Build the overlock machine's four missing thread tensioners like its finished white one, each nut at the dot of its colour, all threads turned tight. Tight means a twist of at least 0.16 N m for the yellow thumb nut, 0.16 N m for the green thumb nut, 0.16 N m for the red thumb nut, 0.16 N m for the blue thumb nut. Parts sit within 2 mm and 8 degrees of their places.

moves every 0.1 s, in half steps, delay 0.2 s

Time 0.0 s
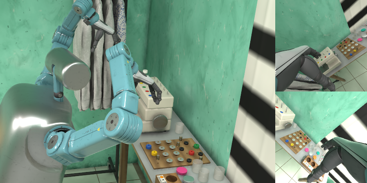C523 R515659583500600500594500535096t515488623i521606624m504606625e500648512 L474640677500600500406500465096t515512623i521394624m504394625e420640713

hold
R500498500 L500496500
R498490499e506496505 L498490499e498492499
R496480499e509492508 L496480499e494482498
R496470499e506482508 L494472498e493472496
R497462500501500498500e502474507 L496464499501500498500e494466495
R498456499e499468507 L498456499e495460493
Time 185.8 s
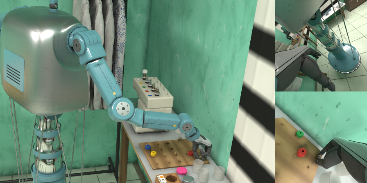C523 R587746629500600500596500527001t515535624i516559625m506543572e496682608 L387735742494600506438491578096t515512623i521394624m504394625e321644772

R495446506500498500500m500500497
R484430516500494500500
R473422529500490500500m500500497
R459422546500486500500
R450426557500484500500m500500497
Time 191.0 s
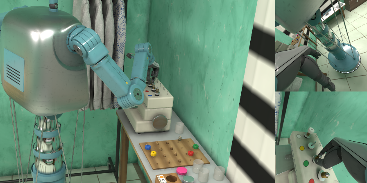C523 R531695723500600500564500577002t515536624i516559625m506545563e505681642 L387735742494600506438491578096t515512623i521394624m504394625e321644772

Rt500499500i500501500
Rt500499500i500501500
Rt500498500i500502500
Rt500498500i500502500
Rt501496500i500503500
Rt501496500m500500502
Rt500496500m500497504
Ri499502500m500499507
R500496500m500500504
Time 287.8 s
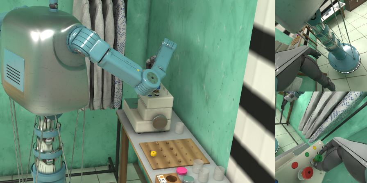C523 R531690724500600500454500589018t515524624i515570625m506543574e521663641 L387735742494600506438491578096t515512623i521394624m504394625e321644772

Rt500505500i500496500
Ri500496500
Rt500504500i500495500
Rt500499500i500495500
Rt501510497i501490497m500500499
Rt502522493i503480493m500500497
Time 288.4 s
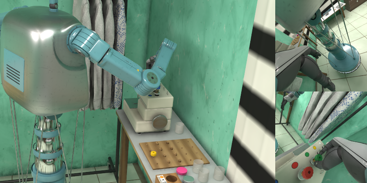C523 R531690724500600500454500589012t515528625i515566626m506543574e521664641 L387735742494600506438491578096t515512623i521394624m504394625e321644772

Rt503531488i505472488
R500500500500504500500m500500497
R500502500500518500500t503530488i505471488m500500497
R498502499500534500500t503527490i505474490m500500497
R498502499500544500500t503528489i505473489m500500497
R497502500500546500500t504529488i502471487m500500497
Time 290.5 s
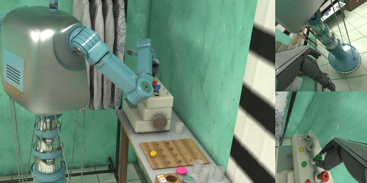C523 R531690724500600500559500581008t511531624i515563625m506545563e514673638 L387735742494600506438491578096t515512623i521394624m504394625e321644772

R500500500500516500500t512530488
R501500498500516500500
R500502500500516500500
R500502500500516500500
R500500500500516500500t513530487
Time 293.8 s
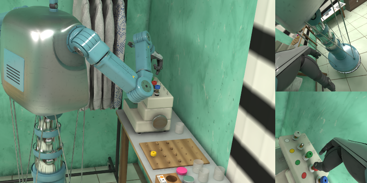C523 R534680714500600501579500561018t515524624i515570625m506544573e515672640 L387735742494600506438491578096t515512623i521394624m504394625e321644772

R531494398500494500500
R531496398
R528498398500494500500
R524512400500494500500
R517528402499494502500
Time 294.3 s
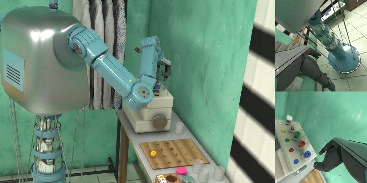C523 R542678687500600501576500565018t515524624i515570625m506543574e514668612 L387735742494600506438491578096t515512623i521394624m504394625e321644772

R508550413499494502500
R499568423498494499500
R491582433498496499500
R488588437498496499500
R484590442498494499500
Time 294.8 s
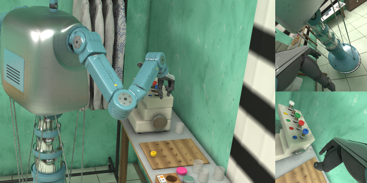C523 R545690664500600501572500570018t515524624i515570625m506543574e497666589 L387735742494600506438491578096t515512623i521394624m504394625e321644772

R484590445500494500500
R484590445499494502500
R484590445499494502500
R484590445498494499500
R485590446500496500500e451504493
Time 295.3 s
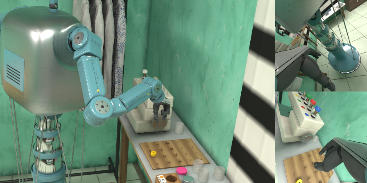C523 R540713649499600500568500573018t515524624i515570625m506543574e476671581 L387735742494600506438491578096t515512623i521394624m504394625e321644772

R486582452500496500500
R486572457500496500500
R490556465500496500500
R493542474
R496528483
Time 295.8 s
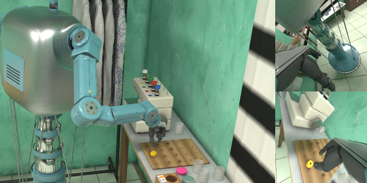C523 R537735636499600500565500576018t515524624i515570625m506543574e465672579 L387735742494600506438491578096t515512623i521394624m504394625e321644772

R495518491
R498508496
hold
R500500500
R500500500
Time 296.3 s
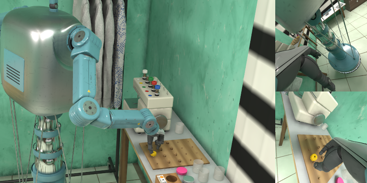C523 R536740633499600500564500577018t515524624i515570625m506543574e463671579 L387735742494600506438491578096t515512623i521394624m504394625e321644772

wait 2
R499506510
R497512519
R497520516
R498526506
R500524500
R500516500
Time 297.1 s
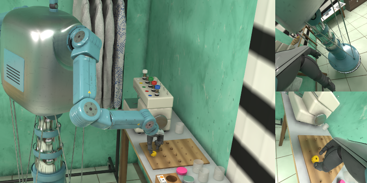C523 R536742635499600500564500577018t515524624i515570625m506543574e463673580 L387735742494600506438491578096t515512623i521394624m504394625e321644772

R500508500
hold
R500500500
hold
hold
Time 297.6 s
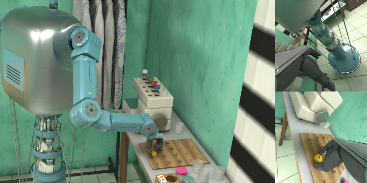C523 R535746635499600500564500577018t515524624i515570625m506543574e464674582 L387735742494600506438491578096t515512623i521394624m504394625e321644772

Rt501504500i500495500
hold
Ri500495500
Rt500503500i500495500
Rt500499500i500498500
Rt500504499i501495498m500500499
Rt501508498i502492497m500500497
Rt501509498
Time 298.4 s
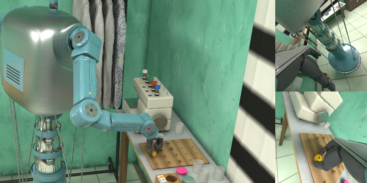C523 R535746635499600500564500577013t515527624i515565626m506543574e464674582 L387735742494600506438491578096t515512623i521394624m504394625e321644772

Rt501509498m500500497
Rm500500497
R500488500t501507499i500494499m500500497
R500468500t500504500i499497500m500500497
R519456505m500500497
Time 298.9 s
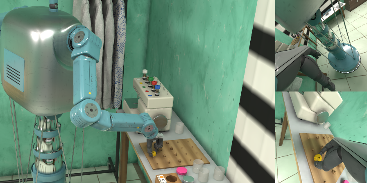C523 R535746635499600500564500577011t515528624i516564625m507544570e464674582 L387735742494600506438491578096t515512623i521394624m504394625e321644772

R554460517t500503499
R576456528
R574444539
R551428548t501506499i501495499
R520414556
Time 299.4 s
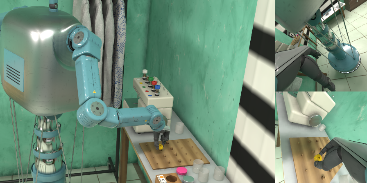C523 R542738638499600500564500577012t515527624i515565626m507544566e472673582 L387735742494600506438491578096t515512623i521394624m504394625e321644772

R498406561e532494509
R490404562e532494511
R488404561t500506499i501493498e542490512
R488404561500498500500t500507499i501492498m500501499e552486515
R487404562t500508498i501491498m500501498
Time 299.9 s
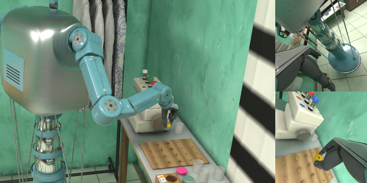C523 R550714653500600500564500577011t516528624i515565626m507544566e484671585 L387735742494600506438491578096t515512623i521394624m504394625e321644772

R487406565t500509498i501491498
R485412571t500510497i501490497m500500498
R483422580t501511497i502489497
R479440590
R474462599m500501499e559506589
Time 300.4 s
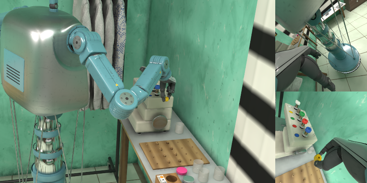C523 R547690670500600500564500577011t515528624i515564625m507545564e500666591 L387735742494600506438491578096t515512623i521394624m504394625e321644772

R470480608
R468492612
R468496612
R467498611
R467500611t501507498i501493498
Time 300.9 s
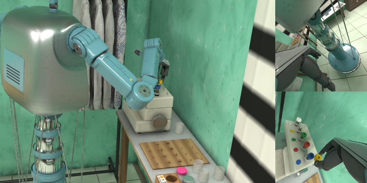C523 R540680696500600500564501577011t515529624i516564625m507545563e515667615 L387735742494600506438491578096t515512623i521394624m504394625e321644772

R467500611t501504499i500496499m500499501
R469502602t501505499i500495499m500499502
R472504592t501506499i501494499
R478512573t500508498i501492498
R486520551t500506499i501493498
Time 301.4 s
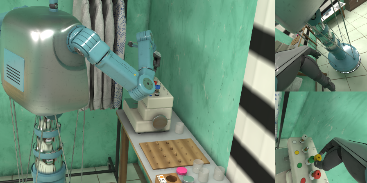C523 R532680722500600500564501577012t515528624i515564626m507545563e516670644 L387735742494600506438491578096t515512623i521394624m504394625e321644772

R492524528t500505499i500494498
R497520510i500495499m500500501
R499514502
Rm500500502
R501504498
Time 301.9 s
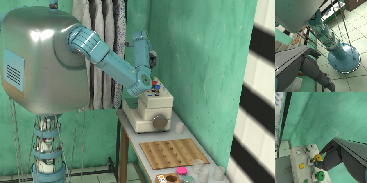C523 R527685737500600500564500577012t515528624i515564625m507544565e513671654 L387735742494600506438491578096t515512623i521394624m504394625e321644772

hold
hold
R500498500
hold
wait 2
R502500501
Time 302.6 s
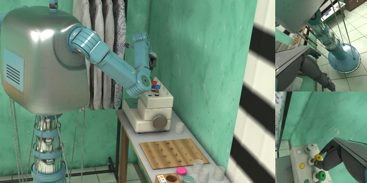C523 R527686737500600500564500577012t515528624i515564626m507544566e513672653 L387735742494600506438491578096t515512623i521394624m504394625e321644772

R503502500
R503506500
R501510498
R500510500
R500508500
R500506500
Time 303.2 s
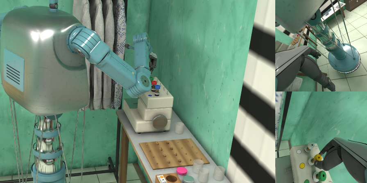C523 R528687737500600500564500577012t515528624i515564626m507544566e513672653 L387735742494600506438491578096t515512623i521394624m504394625e321644772

hold
hold
hold
R500502500
hold
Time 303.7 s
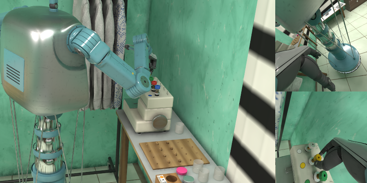C523 R528688737500600500564500577012t515528624i515564626m507544566e512672652 L387735742494600506438491578096t515512623i521394624m504394625e321644772

hold
Rt500504499i501496499
Rt500501500i500499500
Rt500499500i500501500
Rt500499500i500502500
R500502500t500498500i500502500
Rt500498500i500503500
Rt500496500i500504500
Rt500498500i500504500m500500502
Rm500499505
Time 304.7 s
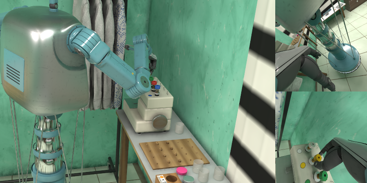C523 R528688737500600500564500577015t515525624i515566626m507544567e512673652 L387735742494600506438491578096t515512623i521394624m504394625e321644772

Rm500500505
R498500499500502500500m500500502
R489502491500514500500i500499500m499500502
R481504482500524500500m499500502
R492502469500530500500
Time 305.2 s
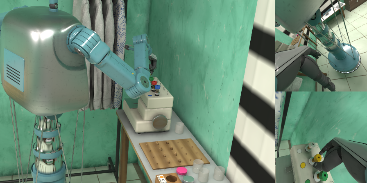C523 R528688737500600500564500577019t515523624i515571626m507544571e512673652 L387735742494600506438491578096t515512623i521394624m504394625e321644772

R510502464500528500500i500497499m500500502
R536502494499518502500i500493499
R550500534i500495499
R521500549500502500500i500499500
R480500543
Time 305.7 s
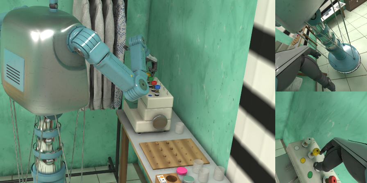C523 R529689731499600501579500561019t515523624i515571626m506543574e511675651 L387735741494600506438491578096t515512623i521394624m504394625e321644772

R464498540t502501500
R465498544t508504500
R457500511t509508500
R450502466
R481500448t500501500
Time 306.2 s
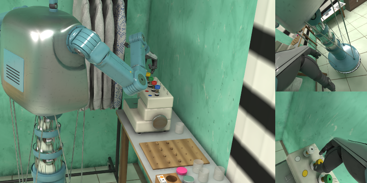C523 R527689742499600500580500561023t513519625i515570626m506544574e508673661 L387735741494600506438491578096t515512623i521394624m504394625e321644772

R520500457
R536502460e521496460
R537502453e520494457
R542502488i499492499
R548498536
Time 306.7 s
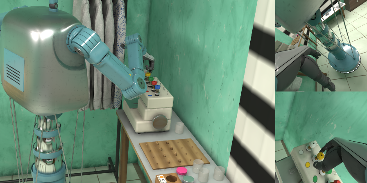C523 R524689736500600501579499561021t516524624i516576626m506544574e509675654 L387735742494600506438492578096t515512623i521394624m504394625e321644772

R519500552i500499500
R480500543
R465500538
R465500544t508503500
R458500512t509507500
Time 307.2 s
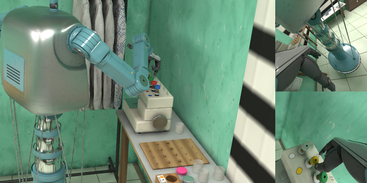C523 R531689738499600500580501560021t509521624i515569626m506544574e510673657 L388735742494600506438491578096t515512623i521394624m504394625e321644772

R450502466t504506500
R481500448t500502500
R520498457
R536502460t498499500
R537502453
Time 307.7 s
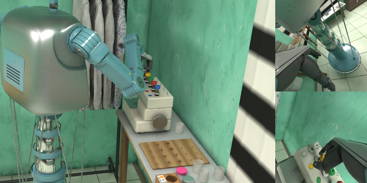C523 R521689737500600501579500561018t517525625i516570626m506544574e507676657 L387735741494600506438491578096t515512623i521394624m504394625e321644772

R542500488i499492499
R548498536
R519502552i500499500
R480502543e496492536
R465500538i500501500
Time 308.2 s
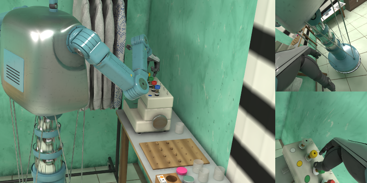C523 R532689734499600501580500561018t515524625i515569626m506544574e511674654 L387735741494600506438491578096t515512623i521394624m504394625e321644772

R467500543t508504500
R458500512t510508500
R452500467t506507499
R481500448t501501500
R520500457t498499500
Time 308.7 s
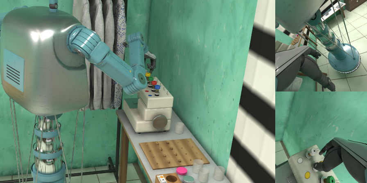C523 R525689743499600500579500561019t515523625i515570626m506544574e508673661 L387735742494600506438491578096t515512623i521394624m504394625e321644772

R535502459
R534502453497502500500i498494499
R540500489i499492499
R550500537
R520500554i500499500
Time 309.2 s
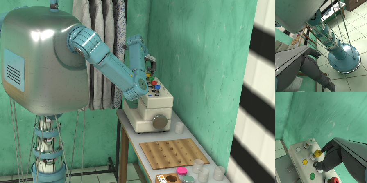C523 R527689731500600501579500561019t516524625i515573626m506544574e510676651 L388735742494600506438491578096t515512623i521394624m504394625e321644772

R480500543
R465498538i500501500
R467498543t508504500
R456500512t509508500
R449502467t505507499e492518475
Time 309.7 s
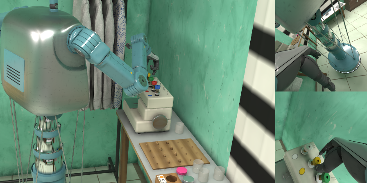C523 R529689739499600500579501561024t508517625i515570626m506544574e509673659 L388735741494600506438491578096t515512623i521394624m504394625e321644772

R481502448t500502500
R520500457t499500500
R536502460t498499500
R536502454t499499500i499494499
R542500488i499492499
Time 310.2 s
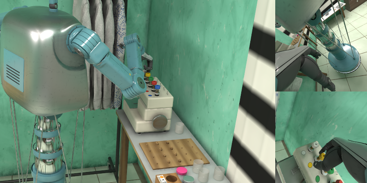C523 R523689736500600501579499561020t516525624i517575626m506544574e508675656 L387735742494600506438491578096t515512623i521394624m504394625e321644772

R550498534
R520500551i500499500
R480502543
R464500540i500501500
R465500544t508503500
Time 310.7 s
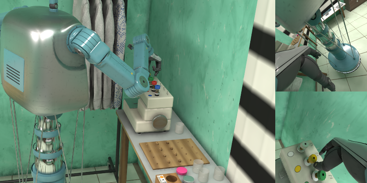C523 R533689737499600500580501561019t513523624i515569625m506544574e511673656 L387735742494600506438491578096t515512623i521394624m504394625e321644772

R457500514t510507500
R450500466t505506499
R481500448t500502500
R520500457t498500500e516500459
R536502460
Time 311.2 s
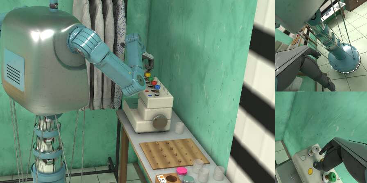C523 R522689740500600500579500561018t517524624i515570625m506544574e507675660 L387735742494600506438491578096t515512623i521394624m504394625e321644772

R533502449i499495499
R512502461i499492499
R502498486
Ri500499500
hold
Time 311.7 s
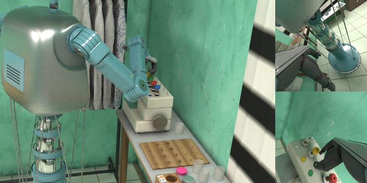C523 R527689730500600501579500561019t515524624i515572625m506544574e510676649 L388735742494600506438491578096t515512623i521394624m504394625e321644772

hold
hold
hold
R529500527
R548500551
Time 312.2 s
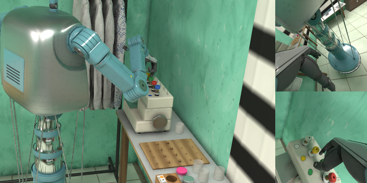C523 R527689729500600500580500561018t515524624i515570625m506544574e510676649 L387735742494600506438491578096t515512623i521394624m504394625e321644772

R522500552
R479500540
R465500541
R465500544t507503500
R458500512t509508500
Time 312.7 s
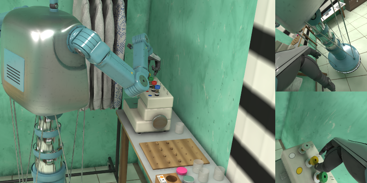C523 R531689738499600500580501561021t509521624i515570625m506544574e510673657 L388735742494600506438491578096t515512623i521394624m504394625e321644772

R452502464
R481500448t501501500
R520500457t499499500
R536502460t498499500
R537502453
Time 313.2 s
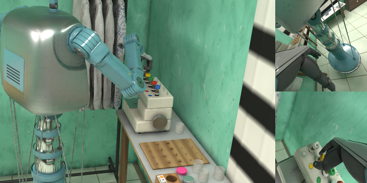C523 R521689737500600501579500561017t517525625i516570626m506544574e507676657 L387735742494600506438491578096t515512623i521394624m504394625e321644772

R543502486i499492499e517486489
R550500534
R519500552i500499500
R480500543
R465498538
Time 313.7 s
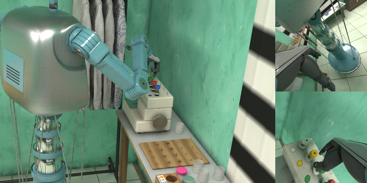C523 R532690734499600500580500561018t515524625i515569625m506544574e511673653 L387735741494600506438491578096t515512623i521394624m504394625e321644772

R465498544t508503500
R457500514t509507500
R452502467t505506499
R481500448t500502500
R520498457
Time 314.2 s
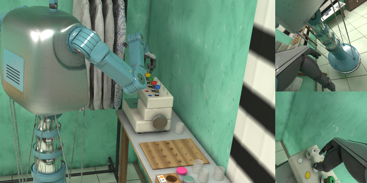C523 R525690743499600500579500561019t516523625i515570625m506544574e508673661 L387735742494600506438491578096t515512623i521394624m504394625e321644772

R535502459t498499500
R536502454
R542502488i499492499
R550500534
R519500552i500499500
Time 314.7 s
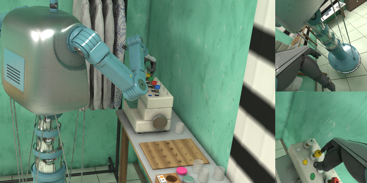C523 R527690731500600500579500561020t515524624i515573626m506544574e509676651 L388735742494600506438491578096t515512623i521394624m504394625e321644772

R480500543
R464498540e490494536
R467498543t508503500
R458500512t510508500
R449502467
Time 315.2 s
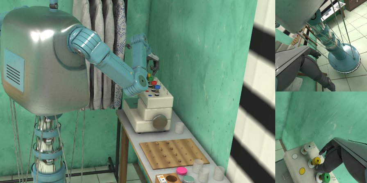C523 R529690739499600500580501561024t508518624i515569626m506544574e509673659 L388735741494600506438491578096t515512623i521394624m504394625e321644772

R480500449t501502500
R520500457t498500500
R536502460t498499500
R534502447
R514500459i498492499
